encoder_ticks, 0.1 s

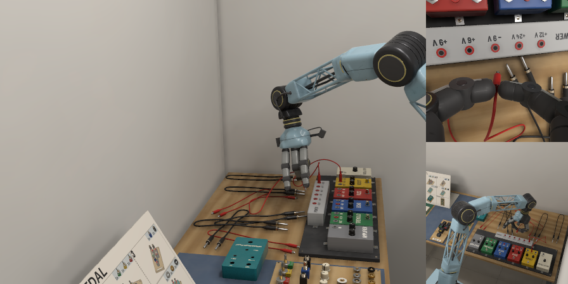R joints -7 35 -35 86 -157 -83 54, 689 -153 104, -24 19 -95, -3 98 20, 2, tips 0 -14 159, 30 95 176, 0 11 161, -30 95 176. Torso joints 319. Base. Camera 241 1500 722, 41 -87 -27, -91 -41 -5
1971,2452,1651,3027,264,1102,2667,2,0,-14,159,30,95,176,0,11,161,-30,95,176,319,0,0,2048

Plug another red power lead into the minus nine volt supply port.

1908,2368,1602,3105,272,1215,2767,0,0,1,148,30,95,176,0,-14,143,-30,96,176,319,0,0,2048
